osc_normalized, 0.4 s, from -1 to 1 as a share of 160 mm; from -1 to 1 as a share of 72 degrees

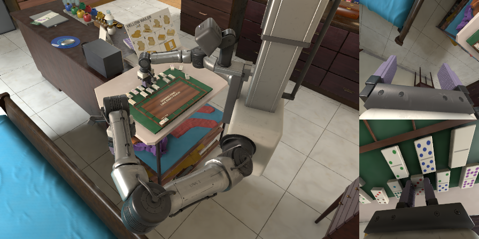R 657 -382 30, 0 0 -100, 43 90 0, 23. L 438 281 303, 0 0 -100, 0 -100 0, 94. Base. Camera 90 761 1010, 20 -67 -72, -95 -31 3

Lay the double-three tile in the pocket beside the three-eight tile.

[-0.102, 0.151, 0.146, 0.000, 0.000, 0.000, 0.62, 0.000, 0.000, 0.000, 0.000, 0.000, 0.000, -1.00, 0.000, 0.000, 0.000]
